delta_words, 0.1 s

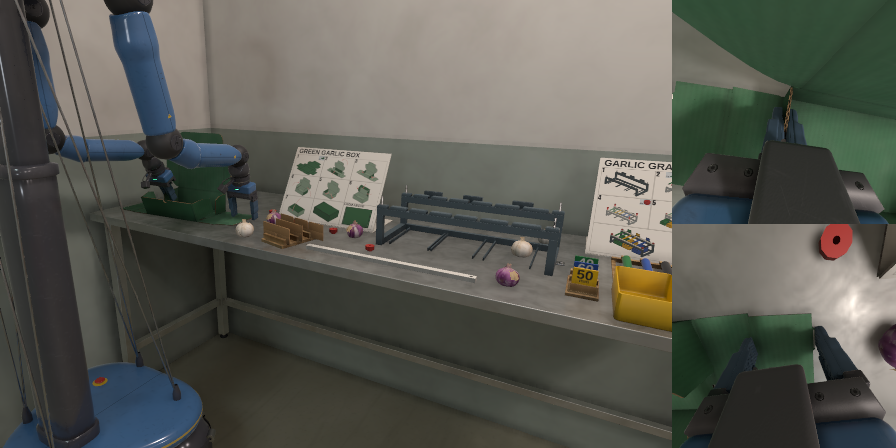R -330 418 1588, 2 98 19, 93 5 -37, 77. L -650 393 1748, 20 88 44, 91 0 -42, 6. Base. Camera 435, 0 27 96, 100 -1 0

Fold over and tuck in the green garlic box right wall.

R left 3 up 3 away 7 tipaway 4 cw 5 tipleft 1 close 2 L right 2 down 7 near 1 tipnear 1 cw 1 tipleft 1 close 6 B500500500
